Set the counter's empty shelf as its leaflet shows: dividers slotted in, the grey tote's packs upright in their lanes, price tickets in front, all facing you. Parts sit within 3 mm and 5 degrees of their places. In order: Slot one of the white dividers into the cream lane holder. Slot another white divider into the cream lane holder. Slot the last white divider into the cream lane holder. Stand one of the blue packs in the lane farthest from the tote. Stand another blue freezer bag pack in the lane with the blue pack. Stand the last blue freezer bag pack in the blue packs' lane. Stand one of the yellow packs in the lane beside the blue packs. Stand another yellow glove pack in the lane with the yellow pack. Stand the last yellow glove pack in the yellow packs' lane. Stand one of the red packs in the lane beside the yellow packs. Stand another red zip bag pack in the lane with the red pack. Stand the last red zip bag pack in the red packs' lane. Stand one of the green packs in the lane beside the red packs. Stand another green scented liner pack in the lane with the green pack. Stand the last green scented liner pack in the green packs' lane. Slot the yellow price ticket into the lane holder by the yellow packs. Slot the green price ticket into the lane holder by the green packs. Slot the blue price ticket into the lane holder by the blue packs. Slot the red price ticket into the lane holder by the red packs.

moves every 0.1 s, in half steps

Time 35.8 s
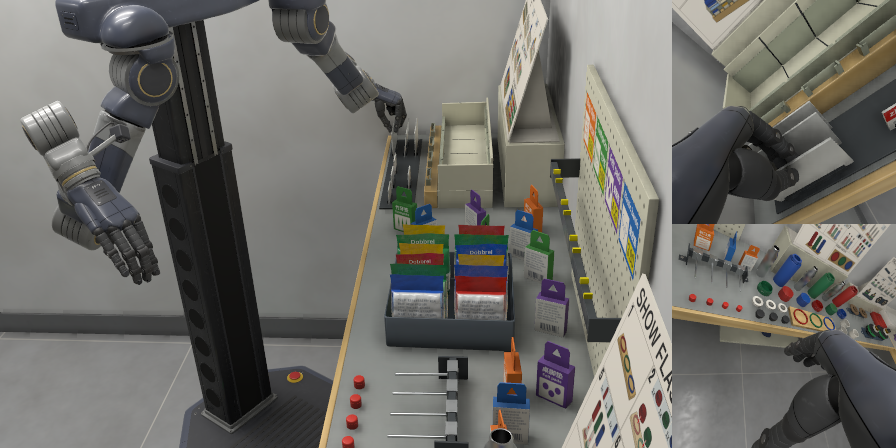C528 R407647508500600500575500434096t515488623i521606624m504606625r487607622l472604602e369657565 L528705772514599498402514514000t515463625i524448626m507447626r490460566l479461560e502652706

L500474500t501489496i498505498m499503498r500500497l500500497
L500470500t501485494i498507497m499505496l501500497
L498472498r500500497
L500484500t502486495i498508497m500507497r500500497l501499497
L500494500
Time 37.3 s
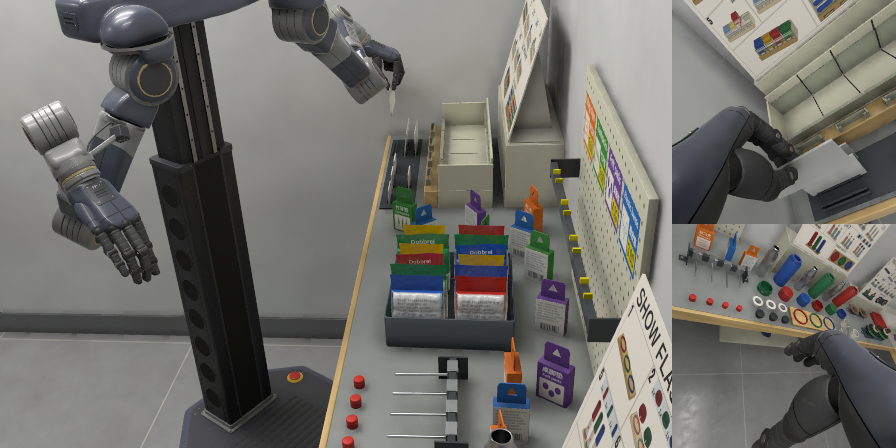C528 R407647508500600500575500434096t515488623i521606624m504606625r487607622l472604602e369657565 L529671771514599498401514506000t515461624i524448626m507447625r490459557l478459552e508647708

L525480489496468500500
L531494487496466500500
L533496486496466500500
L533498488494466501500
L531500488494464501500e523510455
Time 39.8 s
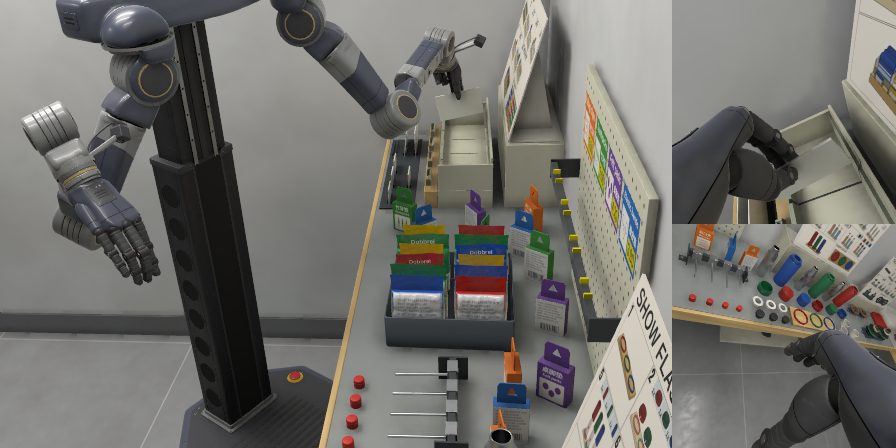C528 R407647508500600500575500434096t515488623i521606624m504606625r487607622l472604602e369657565 L573679754521598508493510401000t515461624i524448626m505447625r490457556l478458551e523653659

L504526500
L500508500
hold
L498498500500498500500
hold
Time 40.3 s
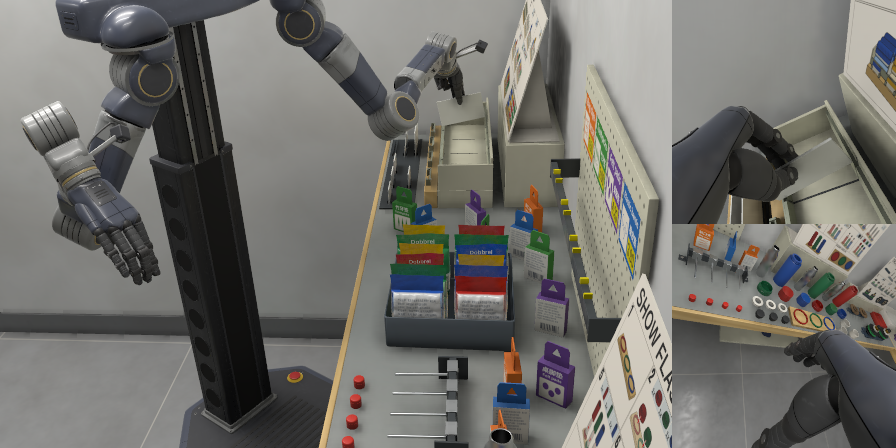C528 R407647508500600500575500434096t515488623i521606624m504606625r487607622l472604602e369657565 L574681754521598508494510401000t515461624i524448626m505447625r490457556l478458551e522653659

hold
hold
hold
L496498502
L496498504
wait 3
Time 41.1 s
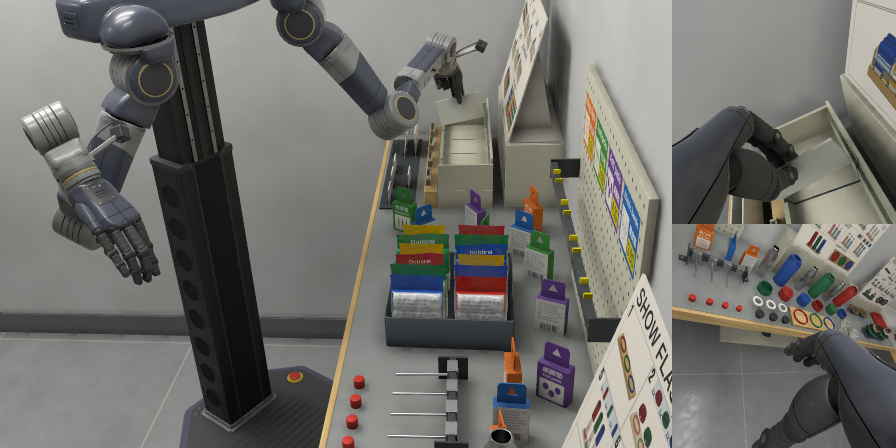C528 R407647508500600500575500434096t515488623i521606624m504606625r487607622l472604602e369657565 L574681755521598508494510401000t515461624i524448626m505447625r490457556l478458551e523653659

L502508500500502500500
L504516500500504500500
L502520500
L498520500
L502518500500500504500
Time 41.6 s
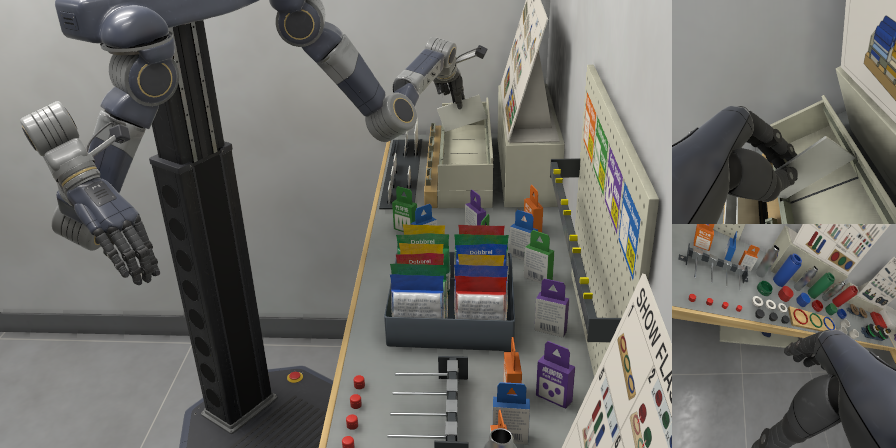C528 R407647508500600500575500434096t515488623i521606624m504606625r487607622l472604602e369657565 L574685755520598508492510401000t515461624i524448626m505447625r490457556l478458551e521654659

L510518499501500510500
L516518498501502512500
L518518498502502514500
L516516496502500514500
L514514496504500514500t503486495m501506497
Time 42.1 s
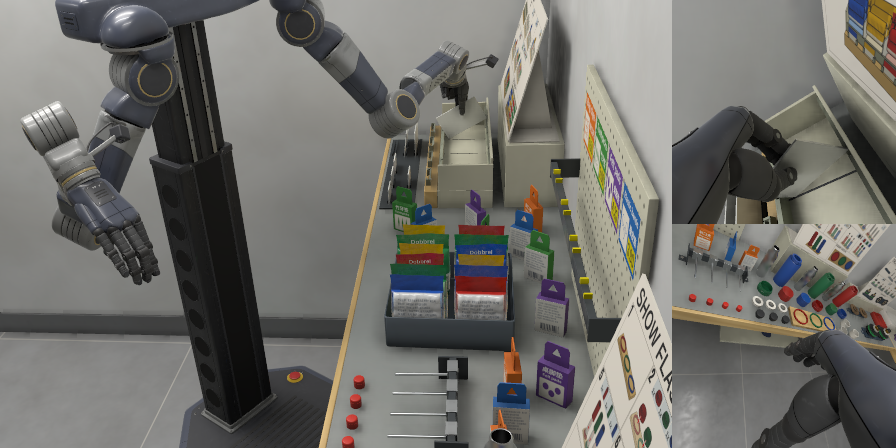C528 R407647508500600500575500434096t515488623i521606624m504606625r487607622l472604602e369657565 L576689754508599510491511401000t514461624i524448626m505447625r490457556l478458551e523653661

L512514499503500512500
L514518496501500512500
L514528496
L510534499498502504500
L506528499
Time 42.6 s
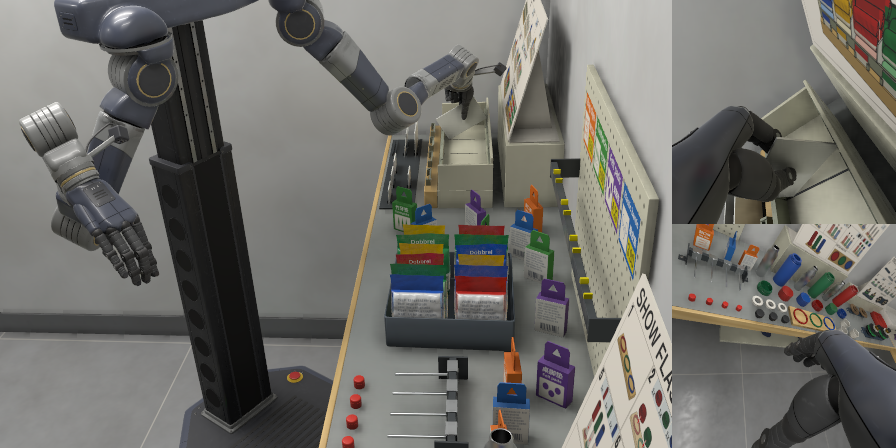C528 R406647507500600500575500434096t515488623i521606624m504606625r487607622l472604602e369657565 L578693754500599512490512401000t513461624i524448626m507447624r490457556l478458551e524652662

Lt505486495i497509497m499505498
hold
hold
L500506500500500500500
L498500502t504490497i499507497m499505498
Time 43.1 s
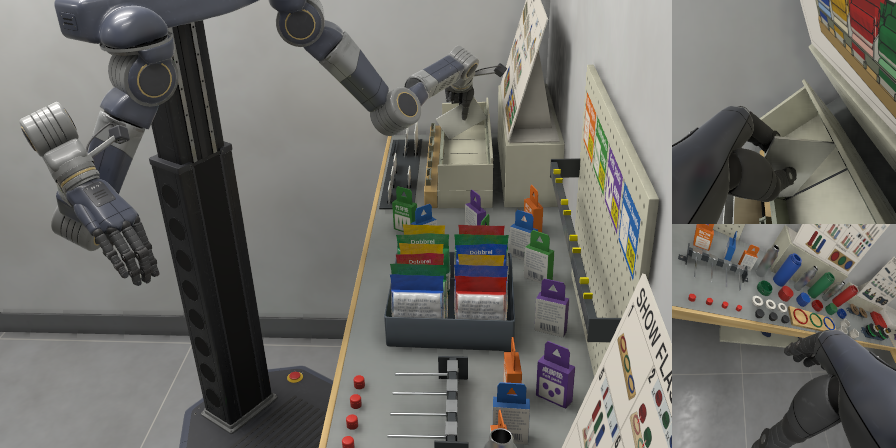C528 R407647507500600500575500434096t515488623i521606624m504606625r487607622l472604602e369657565 L578693754501599512490512401000t514460624i523448626m507447625r490457556l478458551e524652662

L498500502t501496499i500503499m500502499
Lt500501500i500499500m500499500
Lt500502500i500498500m500498500
Lt500503500i500496500m500497500
Lt500504500i500495500m500496500
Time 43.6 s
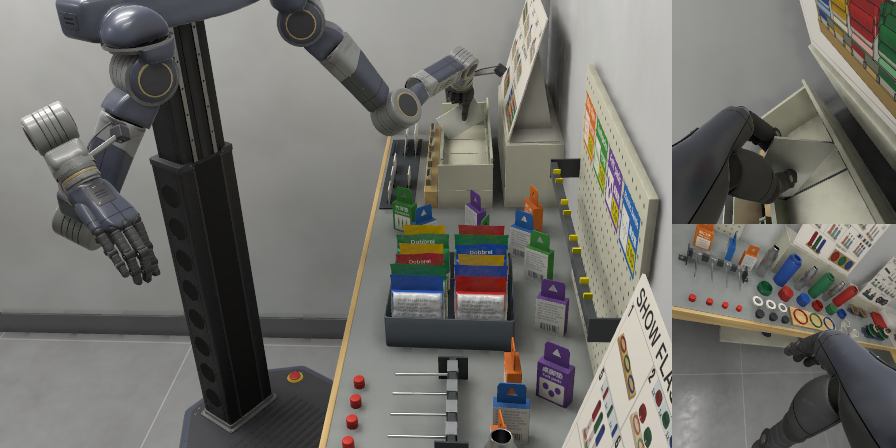C528 R407647508500600500575500434096t515488623i521606624m504606625r487607622l472604602e369657565 L578693754500599512490512401004t513463624i524445626m507444625r490457556l478458551e524652662

Lt501506500i499492500m500494500r500501502l500502504
Lt501503500i500494499r500502506l500501503
Li500497499r500501504l501502506
Lt501500500r500501503l501500503
L498498500500500498500r500500502l500500503
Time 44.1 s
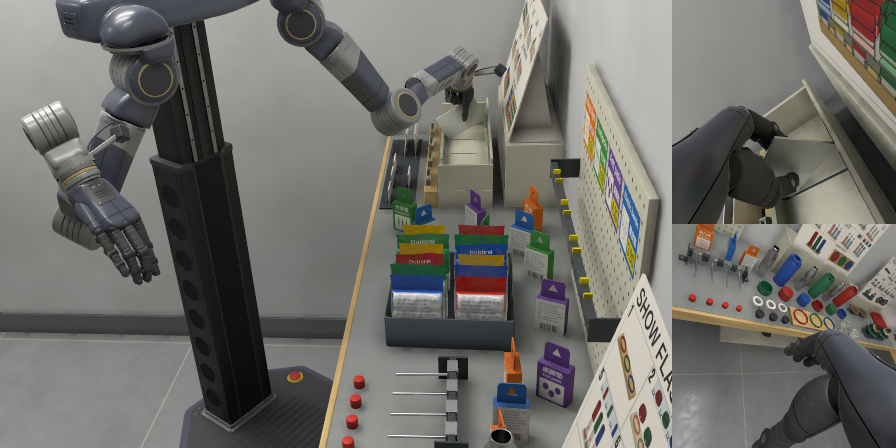C528 R407647508500600500575500434096t515488623i521606624m504606625r487607622l472604602e369657565 L578693754501599512490512401013t514467624i523439625m507439625r490459561l479460556e524652662

L494496501499500490500l500500502
L488496501498502482500r500500502
L486494502498502478500r500500502
L484494504497500476500r500500502l501500501
L482494504497500476500r500500502
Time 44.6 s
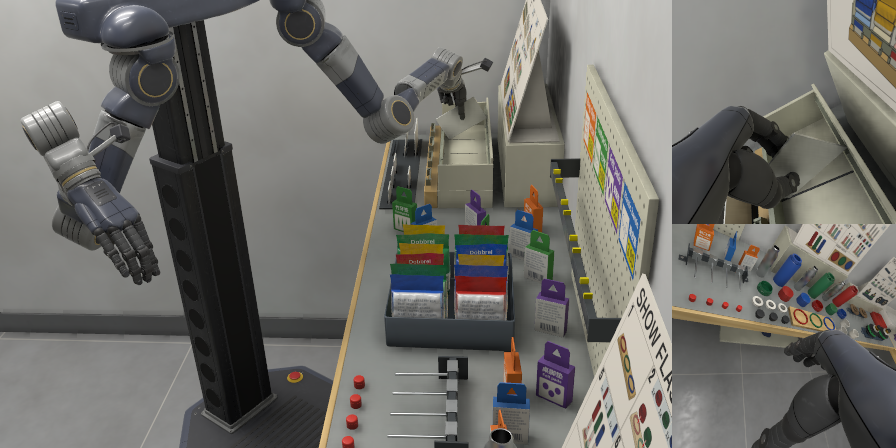C528 R407647508500600500575500434096t515488623i521606624m504606625r487607622l472604602e369657565 L576692755519598510491512401013t515467624i523439625m507439625r490459564l479460559e520656660

L484494502497502474500e481514488
L484494502495502474500l500501501e479514490
L484494504495502474500r500501501
L484494504497502474500
L484496504497500476500
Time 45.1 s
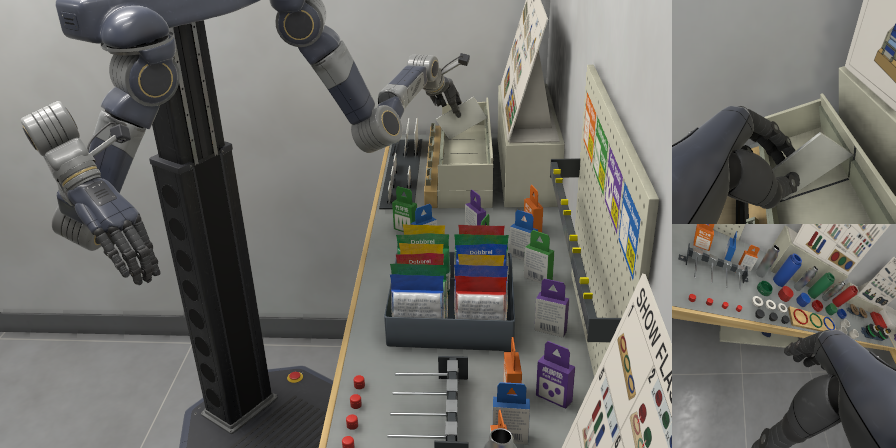C528 R407647508500600500575500434096t515488623i521606624m504606625r487607622l472604602e369657565 L573690755542590506492511401013t515467624i523439625m507439625r490460566l479461560e512660658

L486496504498500478500
L488496503496500482500
L492496503497500490500
L496498500500502496500
hold
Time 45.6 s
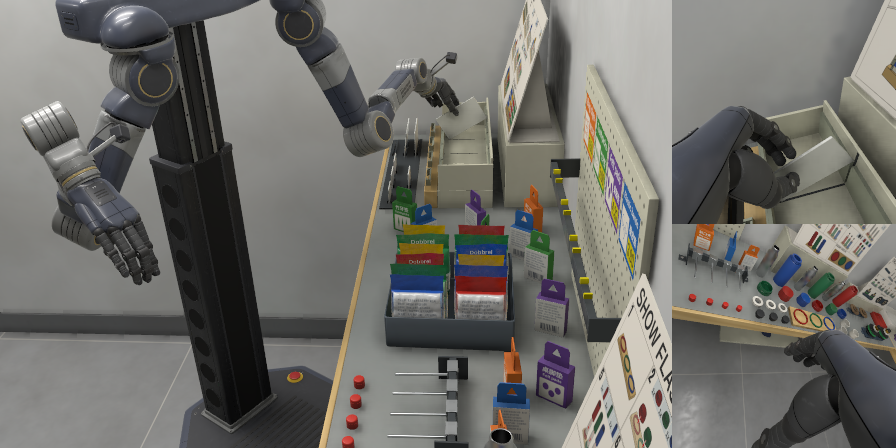C528 R407647508500600500575500434096t515488623i521606624m504606625r487607622l472604602e369657565 L571689755552585505493510401013t515467624i523439625m507439625r490460566l479461560e507663658

L498500502500500500500
L498500502t500497500i500503500m500504500
Lt500496500i500504500m500505500
Lt500496500i500504500
Lt500496500i500504500m500505500
Lt500496500i500504500m500505500
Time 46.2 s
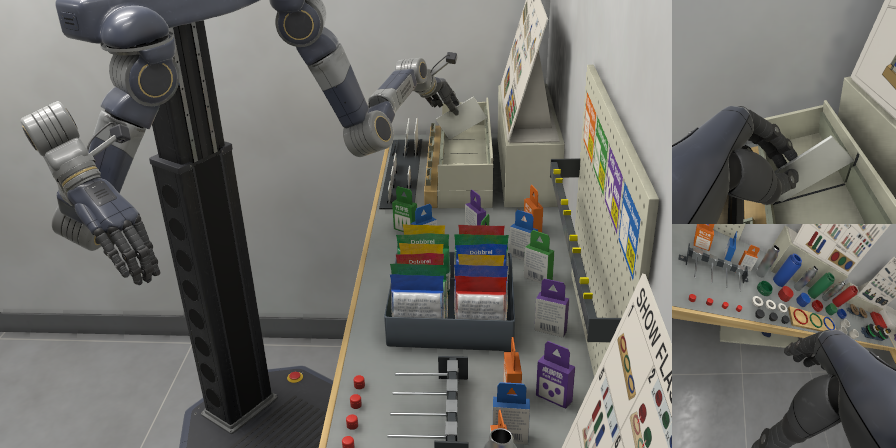C528 R407647508500600500575500434096t515488623i521606624m504606625r487607622l472604602e369657565 L571689755552585505493510401004t515463624i523443625m507444625r490460566l479461560e507663658

Lt500496500i500505500m500505500
Lt500501500i500505500m500501500
Lt500497499i500501500m499502499
Lt501491497i499502499m499504498r500500498l500499498
Lt502485495i499503498m499506497r500500497l501500497
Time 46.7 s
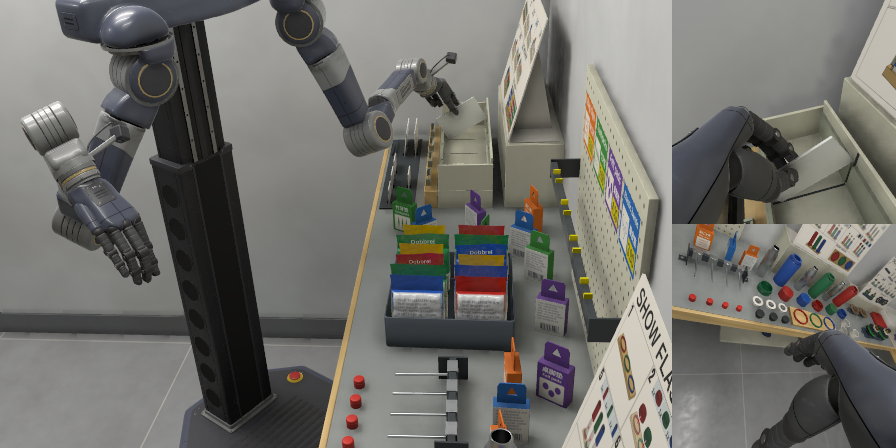C528 R407647508500600500575500434096t515488623i521606624m504606625r487607622l472604602e369657565 L571689755552585505493510401001t515463624i524447626m506447626r490460566l479461560e507663658

L498498500i499505497m500507496
L498482500t501486495i499506497m500508496r500500497l501499497
L496462502r500500497l501499497
L496454502500500502500m499507497
L496458500501500506500r500500497l500500498
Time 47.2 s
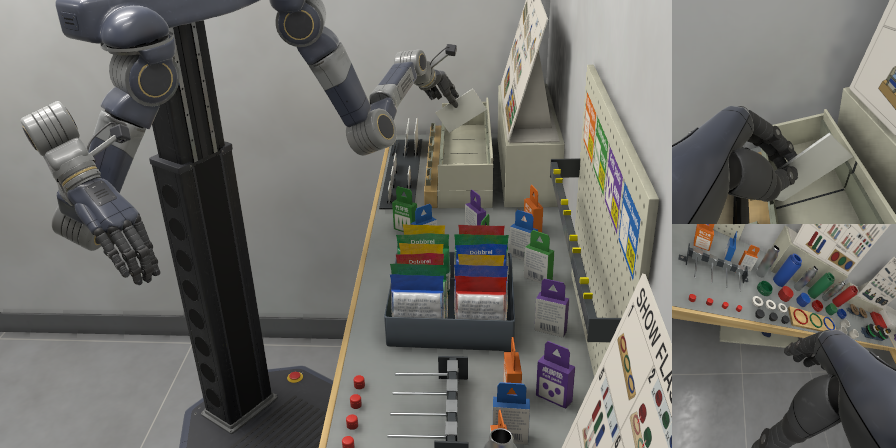C528 R407647508500600500575500434096t515488623i521606624m504606625r487607622l472604602e369657565 L571684755551586505493510401000t515460624i524447625m507448625r490460561l479460555e510662659

L500472500501500512500
L504488500502502518500r500499497l500500498
L506498499502502522500
L506500499503502524500
L506500499502502522500r499499499l500499499
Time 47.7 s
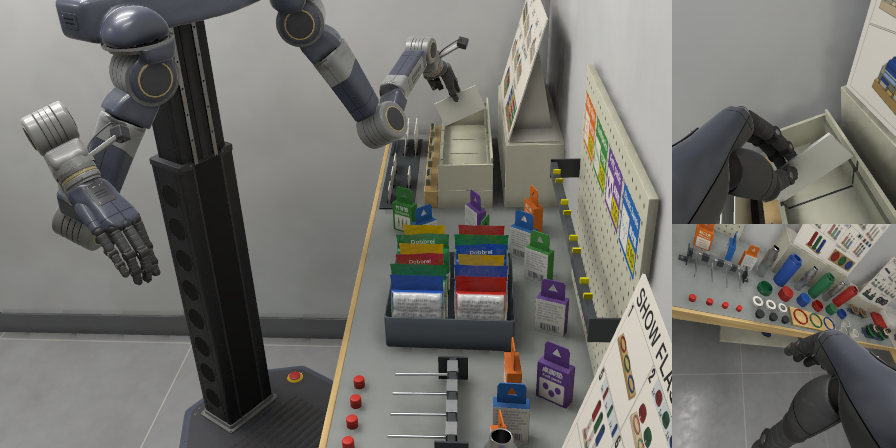C528 R407647508500600500575500434096t515488623i521606624m504606625r487607622l472604602e369657565 L571679755535593506490510401000t515460624i524447625m507447625r491459558l479460552e516658659

L504500502502500518500
L508504499502500514500
L510508499501500512500r500499499l500499499
L508506499
hold
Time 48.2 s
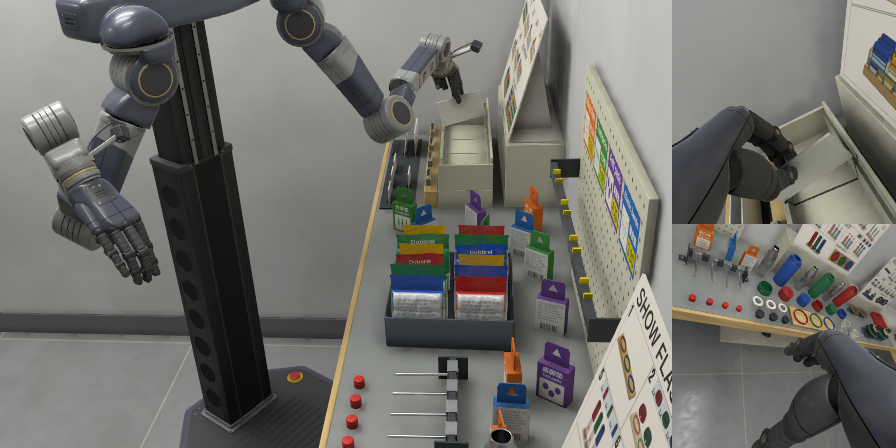C528 R407647508500600500575500434096t515488623i521606624m504606625r487607622l472604602e369657565 L573681754523597507488510401000t515460624i524447625m507447625r490458556l478458551e520656660

hold
hold
L496500502502504500500
L498500500502506500500
L498502500500506500500
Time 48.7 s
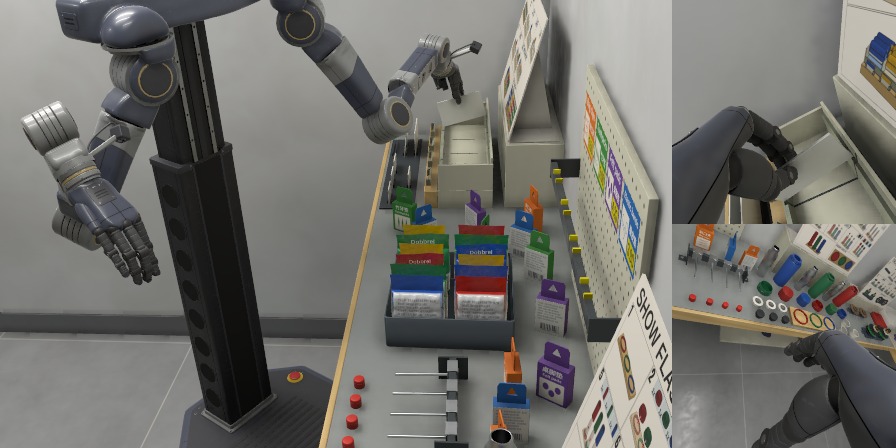C528 R407647508500600500575500434096t515488623i521606624m504606625r487607622l472604602e369657565 L573681754523597507485511402000t515460624i524447625m507447625r490458556l478458551e519656660

L498502500498506500500
L498502502500506498500
L500500502500506498500
L498500500
hold
hold
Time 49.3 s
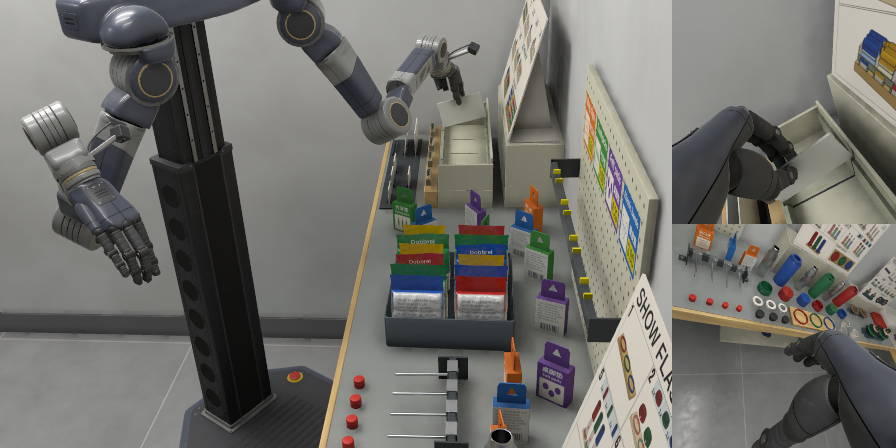C528 R407647508500600500575500434096t515488623i521606624m504606625r487607622l472604602e369657565 L574681754524597506481511402000t515460624i524447625m507447625r490458556l478458551e518657661

hold
L498508502
L500516502
L500518500500502500500
L500518500502502502500
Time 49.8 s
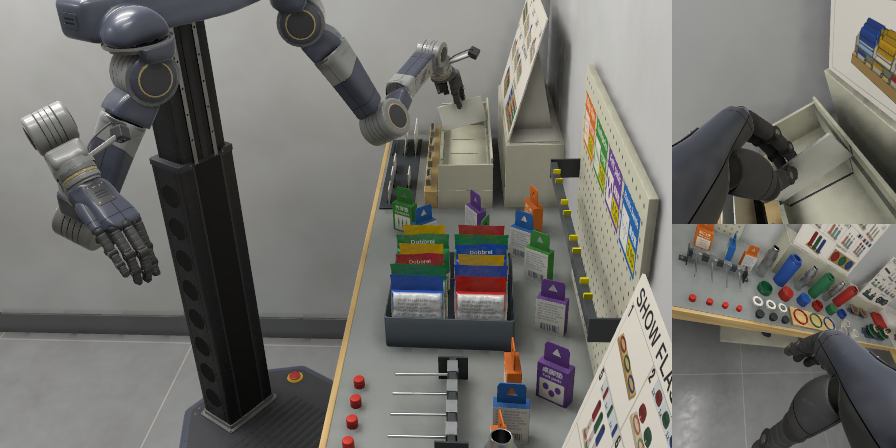C528 R407647508500600500575500434096t515488623i521606624m504606625r487607622l472604602e369657565 L574685754524597506480511403000t515460624i524447625m507448625r490458556l478458551e517657661

L504516500501500508500
L508512499501500512500
L508510501501500512500
L508510499501500512500
L508510499503500512500
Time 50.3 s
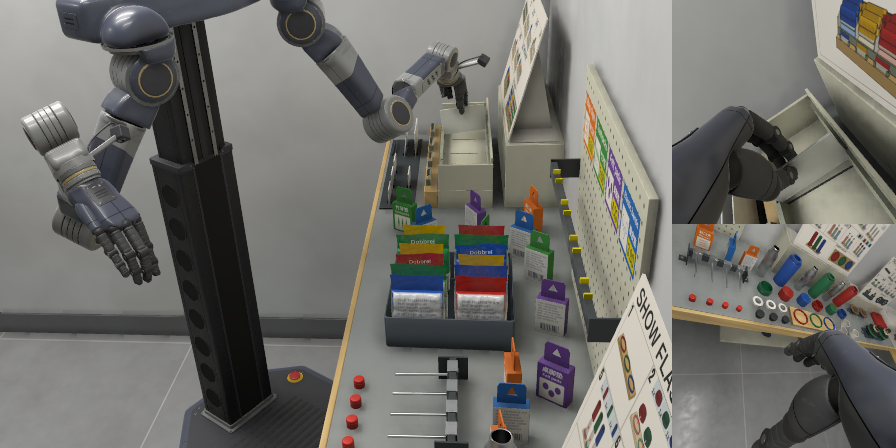C528 R407647508500600500575500434096t515488623i521606624m504606625r487607622l472604602e369657565 L576689754513599507479510403000t515460624i524447625m507448625r490458556l478458551e519656662

L508512499503500512500
L508512499501500512500
L506512499501500510500
L502518502501500506500
L500522502
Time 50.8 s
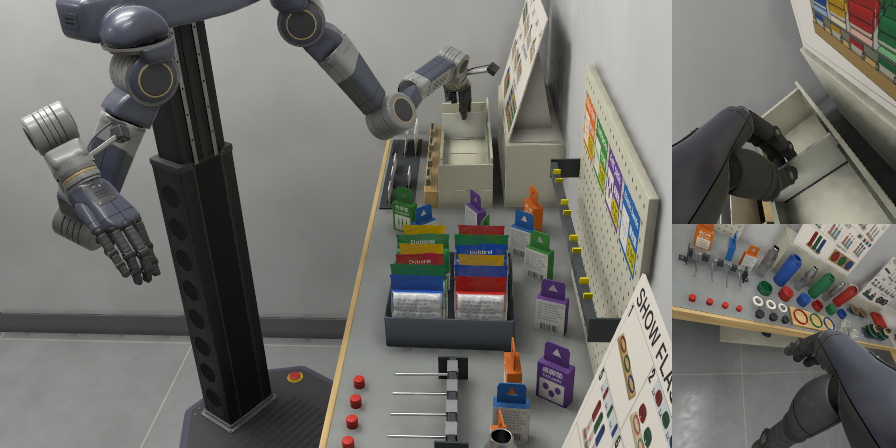C528 R407647508500600500575500434096t515488623i521606624m504606625r487607622l472604602e369657565 L577692754504600509478510403000t515460624i524447625m507448625r490458556l478458551e521655663

L498514500
hold
hold
Lt500493498i499503499m499504498
Lt500501500i500501500m500501500
Lt500502500i500498500m500498500
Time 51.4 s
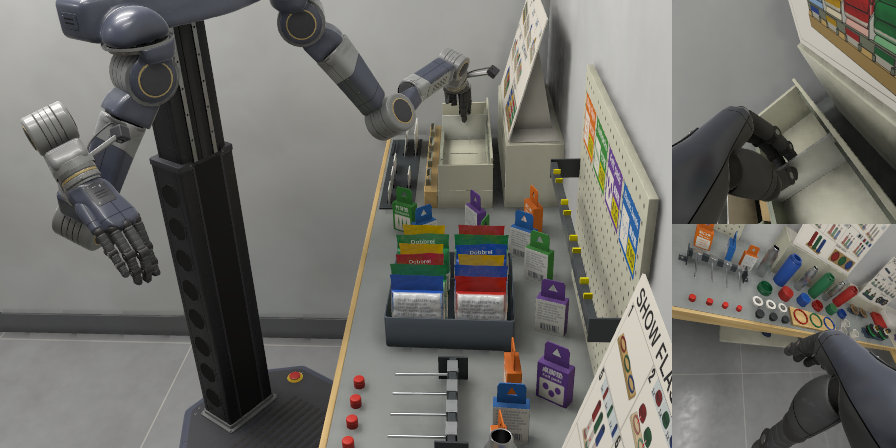C528 R407647508500600500575500434096t515488623i521606624m504606625r487607622l472604602e369657565 L577694754504600509478510403000t515461624i524446625m506447625r490458556l478458551e521655663

Lt500503500i500497500m500497500
Lt500503500i500496500m500496500
Lt500503500i500496500m500496500
Lm500495500r500502503l500501501
Lr500502506l501502505
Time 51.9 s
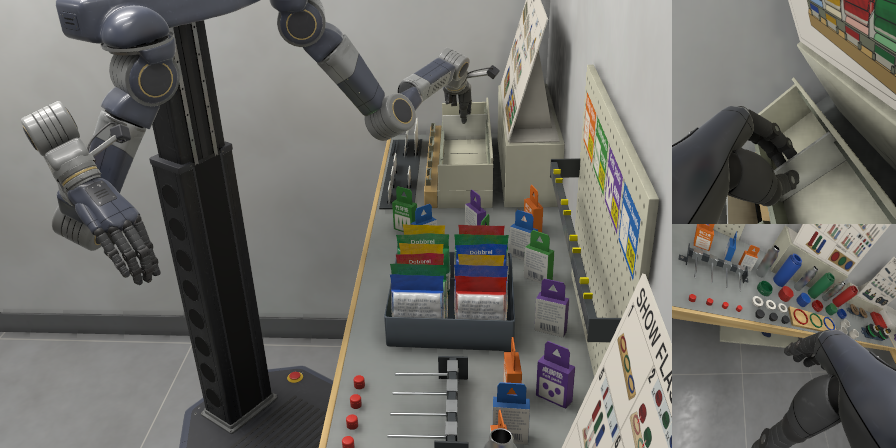C528 R407647508500600500575500434096t515488623i521606624m504606625r487607622l472604602e369657565 L577694754504600509478510403009t515465624i524441625m506442625r490458557l478458551e521655663

Lt500501500r500500505l500501504
Li500499500r500500503l500501503
L498484500r500500502l501502503
L498460500r500500502l501502503
L496448502500504500500r500500502
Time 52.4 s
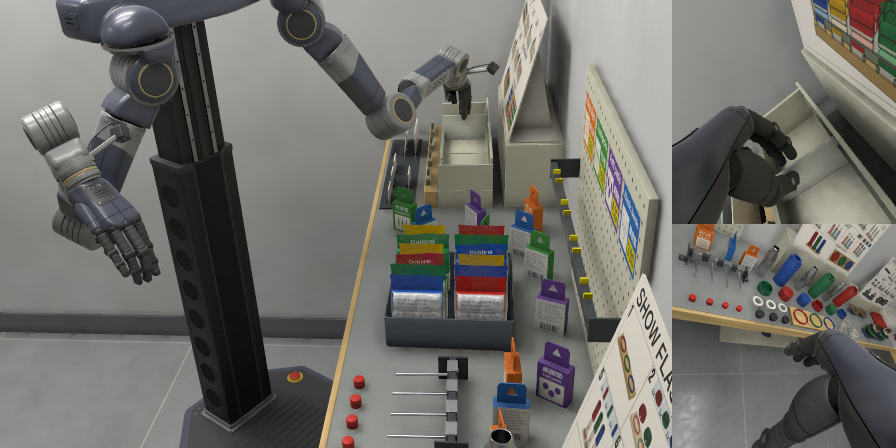C528 R407647508500600500575500434096t515488623i521606624m504606625r487607622l472604602e369657565 L577692754505599509478510403011t515466624i524440625m506440625r490460562l479461557e521654662

L491448505500510500500r500500502e512490497
L483462508500516500500r500500502l500499501
L477484509500524502500r500500502
L469500512500530502500l500499501
L467502514502534500500
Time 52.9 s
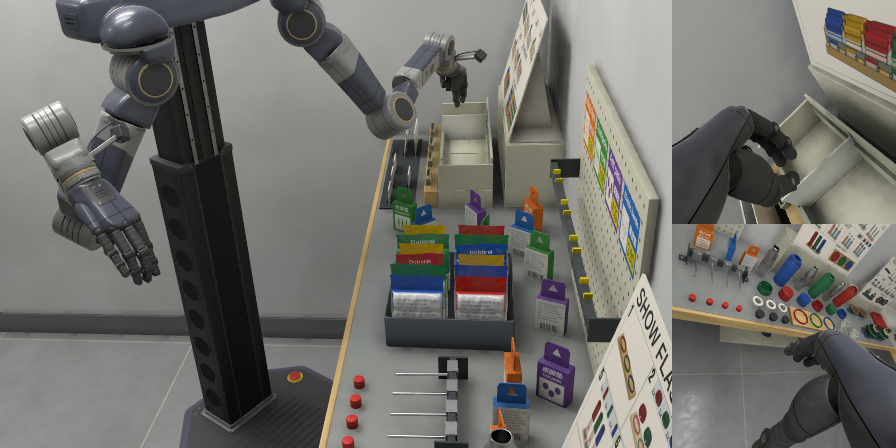C528 R407647508500600500575500434096t515488623i521606624m504606625r487607622l472604602e369657565 L574683755505600509463510407011t515466624i524440625m506440625r490460565l479461559e521655664

L467502514502536498500t500501500
L467500514500536498500
L467500514500536500500
L469502512502536500500
L469502512502534500500i500499500m500499500
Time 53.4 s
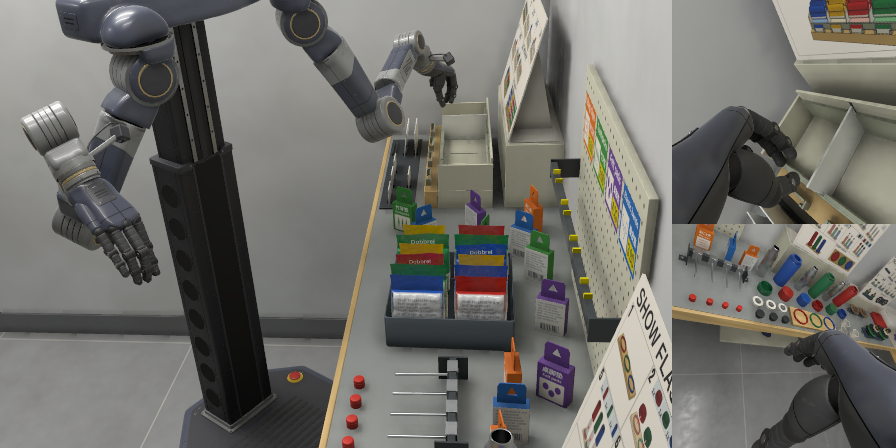C528 R407647508500600500575500434096t515488623i521606624m504606625r487607622l472604602e369657565 L564683759509599507432511428012t515467624i524440625m506440625r490460566l479461559e515659670

L467502514500534500500
L467502514500536498500
L469502513500536498500
L469502513500534500500t500501500
L469502513502534500500
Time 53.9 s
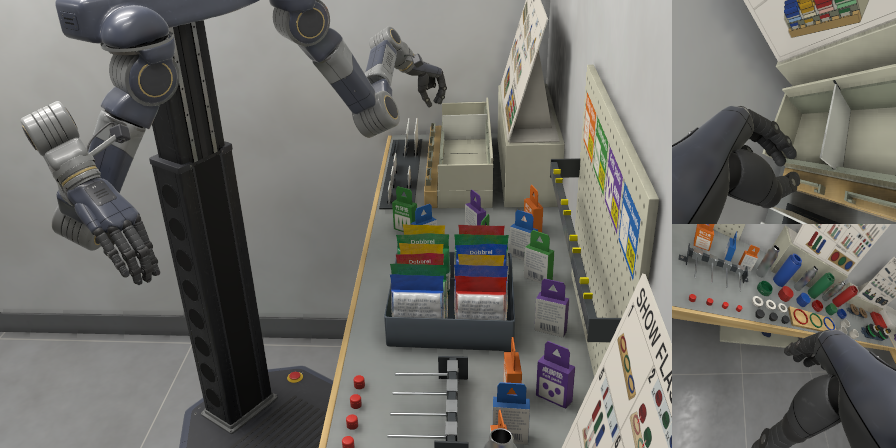C528 R407647508500600500575500434096t515488623i521606624m504606625r487607622l472604602e369657565 L556684762511599504412512455013t515467624i524439625m506439625r490460566l479461559e513659679

L467502512502536500500
L467500514500536498500
L469500513500536498500i500499500m500499500
L469502513500534500500
L467504512500534500500
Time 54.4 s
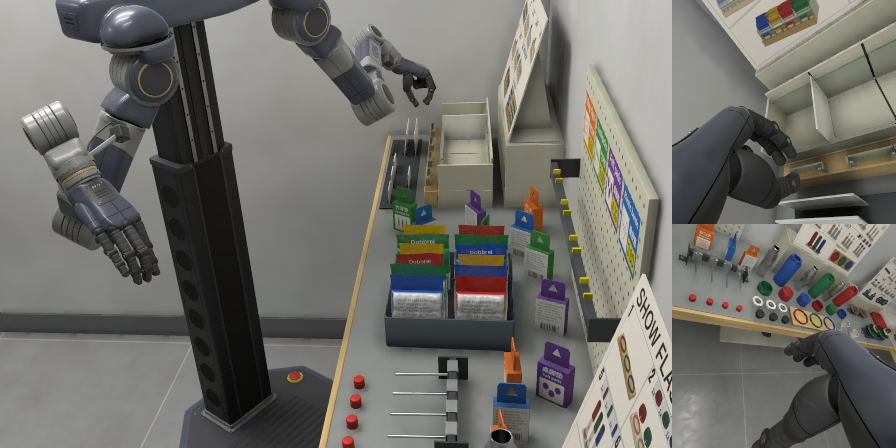C528 R407647508500600500575500434096t515488623i521606624m504606625r487607622l472604602e369657565 L548684765513599501402513487015t515468624i524438625m506438625r490460566l479461559e512655692

L469502512500534498500
L465514512500532498500
L461536512500526500500
L463550510500518500500
L470550505
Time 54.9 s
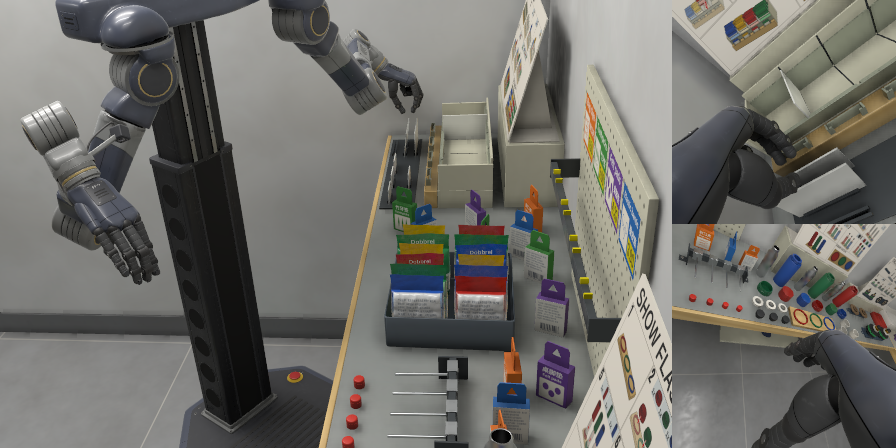C528 R407647508500600500575500434096t515488623i521606624m504606625r487607622l472604602e369657565 L538692769514599498402514514015t515468624i524438625m506438625r490460566l479461559e507652703

L480536502
L492516501
hold
hold
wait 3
L500500498
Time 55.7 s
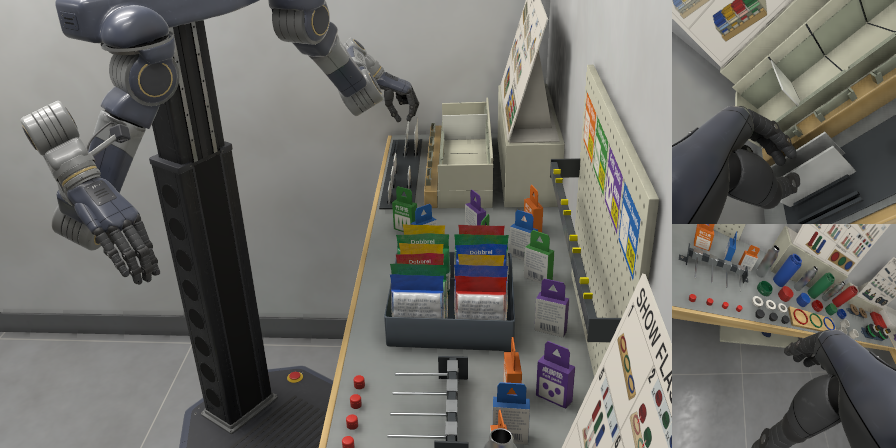C528 R407647508500600500575500434096t515488623i521606624m504606625r487607622l472604602e369657565 L536697769514599498402514515015t515468624i524438625m506438625r490460566l479461559e505653703

hold
hold
hold
L507510507500502500500
L513520513
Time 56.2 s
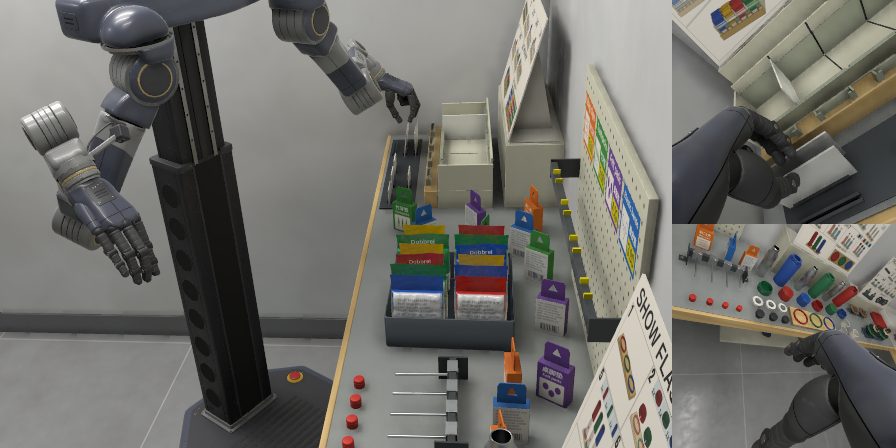C528 R407647508500600500575500434096t515488623i521606624m504606625r487607622l472604602e369657565 L537698769514599498402514515015t515468624i524438625m506438625r490460566l479461559e505652703

L511526511
L507530505
L502528502
L498520500
L498510498
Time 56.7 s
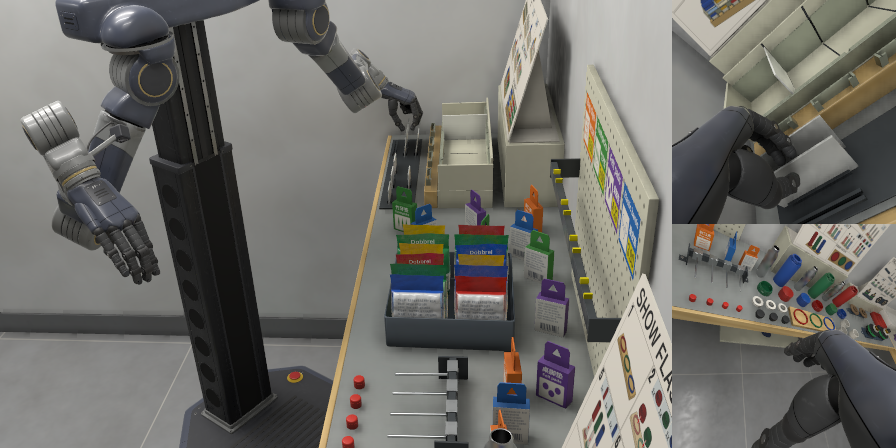C528 R407647508500600500575500434096t515488623i521606624m504606625r487607622l472604602e369657565 L538705771514599498402514515015t515468624i524438625m506438625r490460566l479461559e504652705

hold
hold
Lt500496500i500503500m500504500
L500500500i500504500m500505500
Lt500496500m500505500
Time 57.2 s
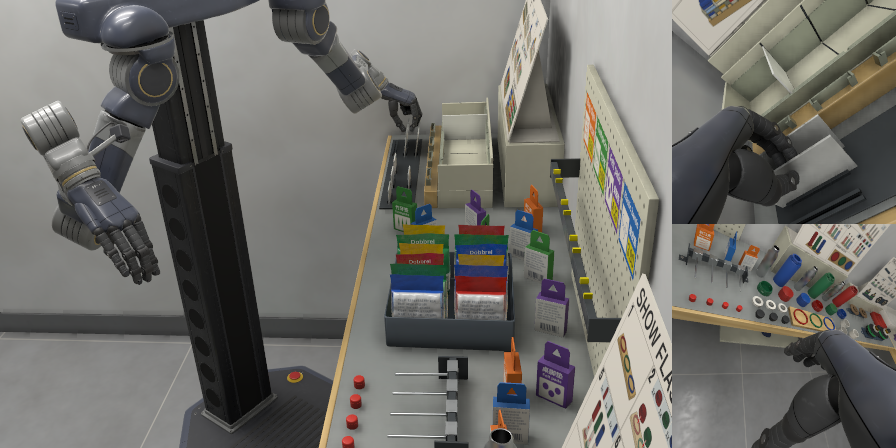C528 R407647508500600500575500434096t515488623i521606624m504606625r487607622l472604602e369657565 L539705771514599498402514515008t515465624i524441625m506442625r490460566l479461559e504652705

Lt500496500i500504500m500505500
Lt500496500i500504500m500505500
Lt500496500i500504500m500505500
Lt500499500i500505500m500504500
Lt500501500i500504500m500500499
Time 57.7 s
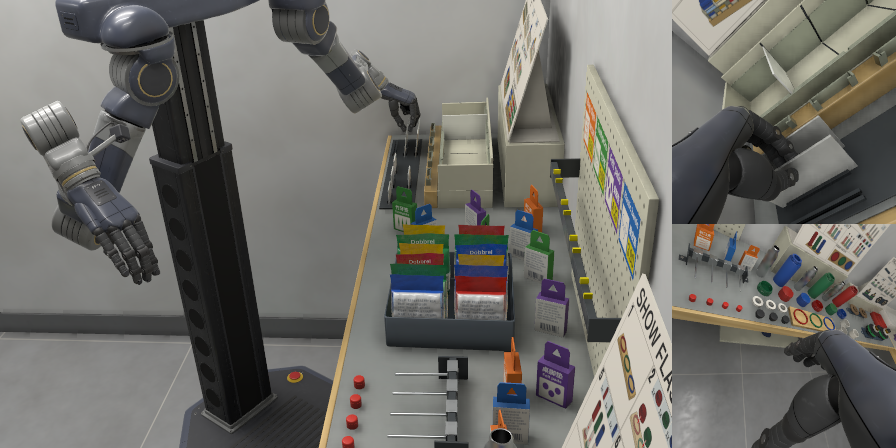C528 R407647508500600500575500434096t515488623i521606624m504606625r487607622l472604602e369657565 L538705771514599498402514515001t515462625i524446625m507447626r490460566l479461559e504652705

Lt500496498i499501499m500503498
Lt501489496i499501498m499505497r500500498l500500499
Lt501483494i498503498m499507497r500500497l501500497
Li499505498m499507497
Lt502486495r500500497
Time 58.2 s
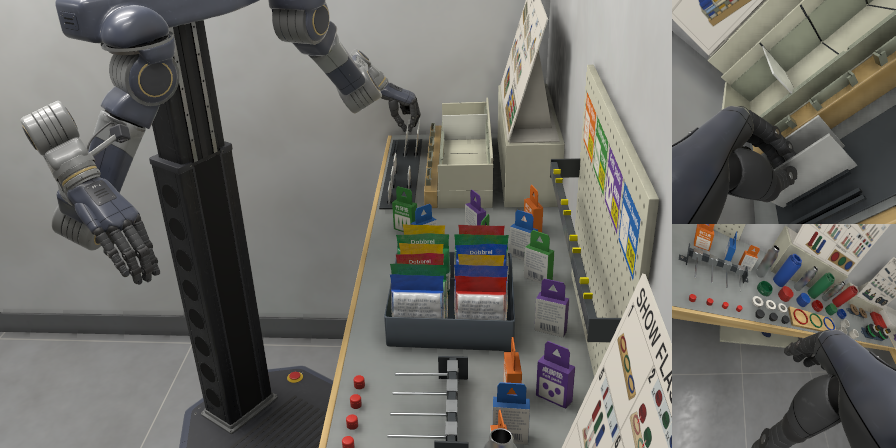C528 R407647508500600500575500434096t515488623i521606624m504606625r487607622l472604602e369657565 L538705771514599498402514515000t515460624i523446625m506447626r490460563l479461557e504652705

L500486500t502487496m500508496r500500497l501500498
L500474500l500500498
L500470500r500500497l500500498
L498472498t501487495l500500498
L498482500r500499497l500499498
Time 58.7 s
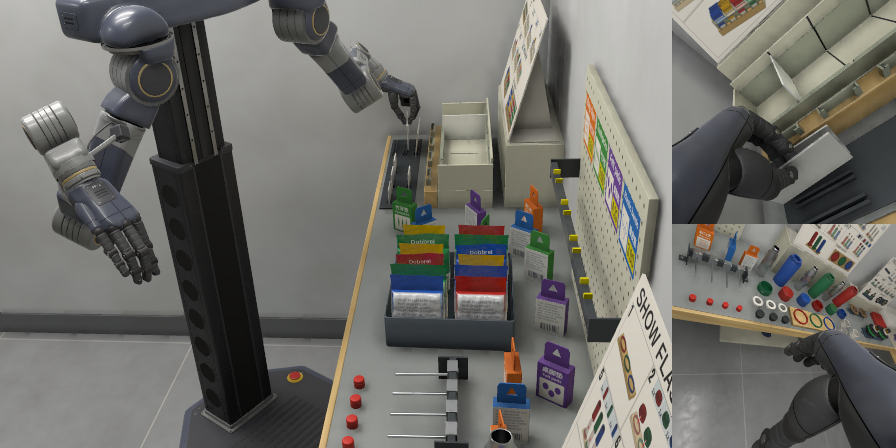C528 R407647508500600500575500434096t515488623i521606624m504606625r487607622l472604602e369657565 L538700771514599498402514515000t516460624i524446625m507448625r490460560l479461554e505652705

hold
hold
Lr499499498l500499499
L498494500
L496472500e510494501
L496444500r500499499l500499499
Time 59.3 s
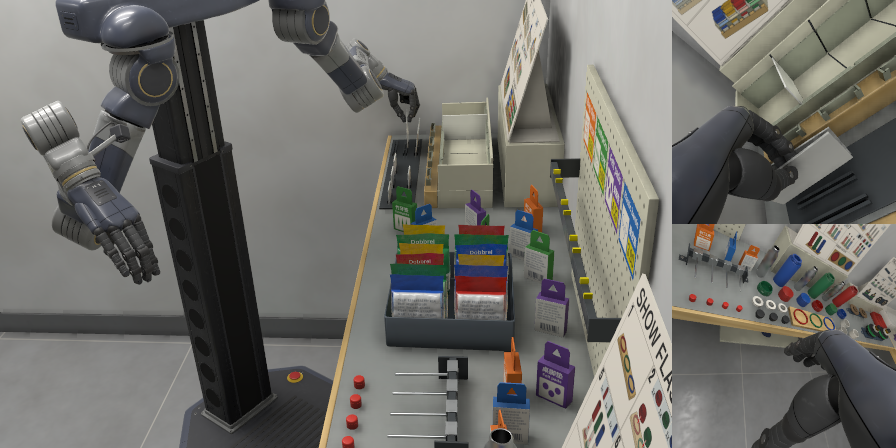C528 R407647508500600500575500434096t515488623i521606624m504606625r487607622l472604602e369657565 L538696771514599498402514515000t516460624i524446625m507448625r490458556l478459552e506651705

L494418501
L494404499
L497406492498494500500
L504420485498484500500
L514450478496476500500
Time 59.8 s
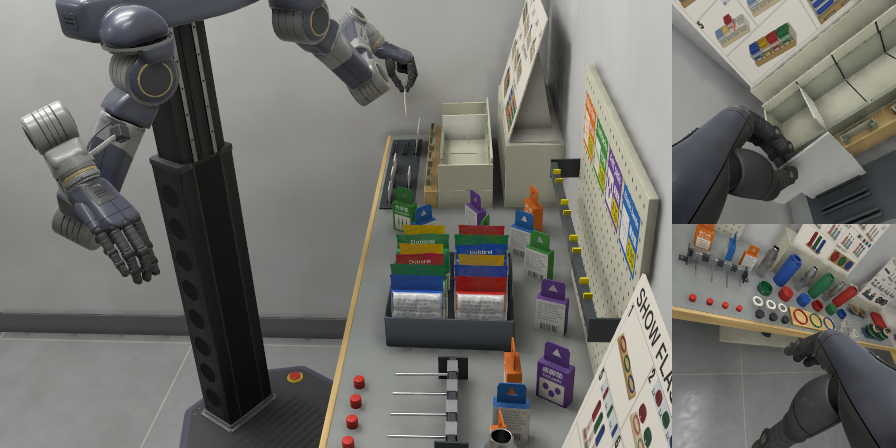C528 R407647508500600500575500434096t515488623i521606624m504606625r487607622l472604602e369657565 L538673769514599498401514509000t516460624i524446625m507448625r490458556l478458551e511648705

L519482472494470501500
L523496467494466499500
L522498465496464498500
L522498465496464498500
L523498467496464498500e509520437
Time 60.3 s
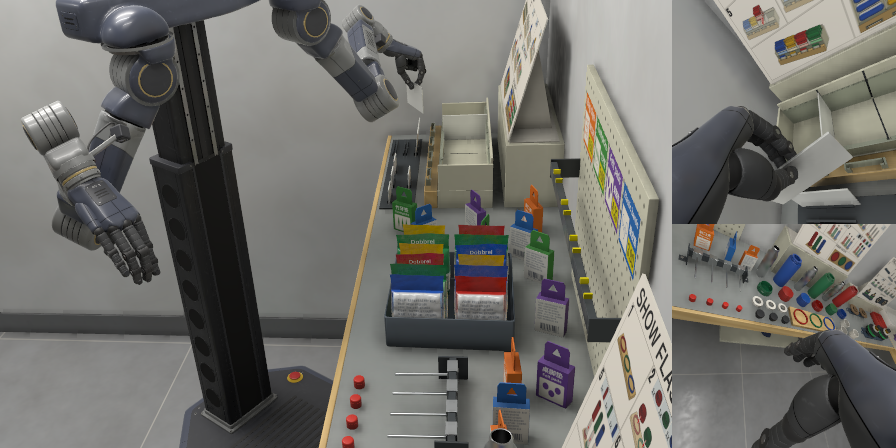C528 R407647508500600500575500434096t515488623i521606624m504606625r487607622l472604602e369657565 L544670760515599498404514477000t516460624i524446625m507448625r490458556l478458551e514654690

L523498467496464498500
L524498465496466498500
L524498467496466498500
L523498467496464498500
L523498467496464496500
